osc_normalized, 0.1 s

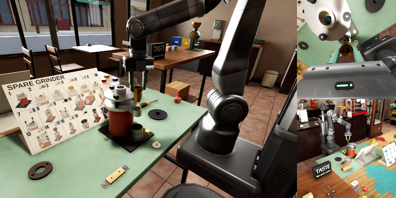R 366 154 273, 0 0 -100, -49 -87 0, 41. Base. Camera -53 606 515, 56 -71 -43, -77 -64 5

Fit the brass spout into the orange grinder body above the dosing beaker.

[0.000, 0.002, -0.051, -0.003, -0.004, 0.000, 0.43, 0.000, 0.000, 0.000]
